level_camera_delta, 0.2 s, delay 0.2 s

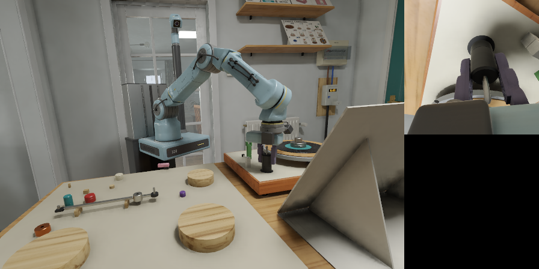R 205 199 551, 0 100 0, -76 0 65, 29. Base. Camera 287, -1 19 98, 100 5 0

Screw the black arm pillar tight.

R487500494500607500492 B500500500
